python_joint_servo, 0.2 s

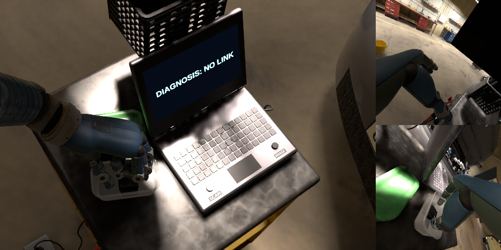R joints 126 14 13 106 82 60 -64, 646 -463 983, -23 -34 -91, 71 -70 9, 33, tips 26 35 198, 27 117 200, 11 70 109, -18 67 96. L joints 141 30 41 141 31 63 18, 630 78 1267, 54 -67 -51, -76 -65 6, 154, tips 26 17 196, 37 -167 199, 7 -168 200, -22 -169 194. Torso joints 373. Camera 377 -714 1988, 42 18 -89, 54 -84 8
right.servo_j([2.193, 0.245, 0.222, 1.843, 1.428, 1.043, -1.111])
right.gripper.move(0.033)
right.move_thumb(0.026, 0.035, 0.198)
right.move_index(0.027, 0.117, 0.200)
right.move_middle(0.011, 0.070, 0.109)
right.move_ring(-0.018, 0.067, 0.096)
left.servo_j([2.467, 0.528, 0.720, 2.468, 0.549, 1.092, 0.314])
left.gripper.move(0.154)
left.move_thumb(0.026, 0.017, 0.196)
left.move_index(0.037, -0.167, 0.199)
left.move_middle(0.007, -0.168, 0.200)
left.move_ring(-0.022, -0.169, 0.194)
torso.move(0.373)

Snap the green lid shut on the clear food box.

right.servo_j([2.241, 0.272, 0.231, 1.864, 1.462, 1.046, -1.080])
right.gripper.move(0.032)
right.move_index(0.027, 0.115, 0.200)
right.move_middle(0.011, 0.070, 0.118)
right.move_ring(-0.018, 0.065, 0.104)
left.servo_j([2.466, 0.528, 0.720, 2.467, 0.550, 1.092, 0.313])
